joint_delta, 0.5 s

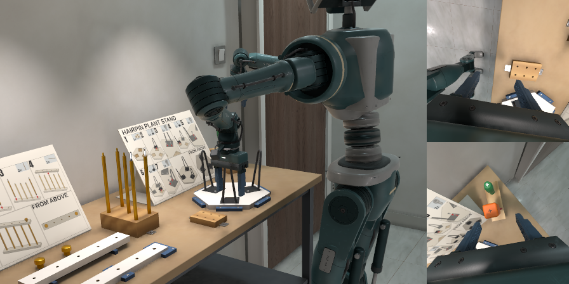R joints 73 35 -63 76 -125 94 -118, 614 -268 285, 28 -16 -95, -49 -87 0, 75. L joints 79 67 -114 130 -116 67 153, 295 255 130, -1 -1 -100, 99 -11 0, 75. Torso joints 500. Base. Camera -540 1491 647, 57 -79 -24, -82 -58 -4

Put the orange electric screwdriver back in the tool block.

R486537505577511520532500 L500500500500500500501500 B500500500
